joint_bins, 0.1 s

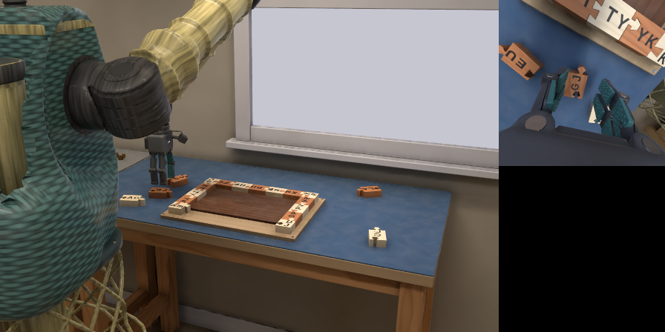R joints 115 10 40 108 -72 -42 -16, 650 25 75, -1 0 -100, -100 -7 1, 55. Torso joints 718. Base. Camera -841 -752 678, 90 29 -33, 30 -95 -1

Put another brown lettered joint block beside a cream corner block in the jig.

125 125 128 125 126 130 125 125 128 128 128 128
